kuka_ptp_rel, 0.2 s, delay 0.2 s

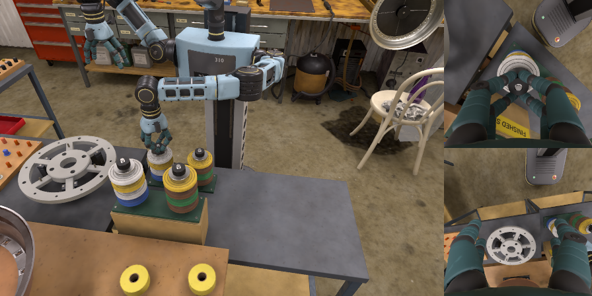R joints 13 137 16 108 -36 100 114, 329 -316 1167, 0 0 -100, 0 100 0, 112, tips 19 -66 131, 19 66 131, -19 66 131, -19 -66 131. L joints 102 -3 -94 67 -77 90 -154, 475 -80 953, 0 0 -100, -73 68 0, 1, tips 20 8 129, 19 -10 130, -19 -7 129, -19 9 130. Torso joints 622. Base. Camera 1119 346 1610, -71 -21 -67, -29 96 1

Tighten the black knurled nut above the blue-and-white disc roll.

R: PTP_REL {A1 0.10, A2 -0.05, A3 -0.05, A4 0.05, A5 -0.02, A6 0.02, A7 0.01}
L: PTP_REL {A1 0.01, A2 -0.02, A3 -0.02, A4 0.05, A5 0.00, A6 -0.03, A7 0.06}
L: GRIP(32.5)
L: SET_thumb({thumb_x -0.2, thumb_y 1.7, thumb_z -0.2})
L: SET_index({index_x 0.0, index_y -1.7, index_z -0.1})
L: SET_middle({middle_x 0.0, middle_y -2.4, middle_z -0.4})
L: SET_ring({ring_x 0.0, ring_y 2.3, ring_z -0.1})
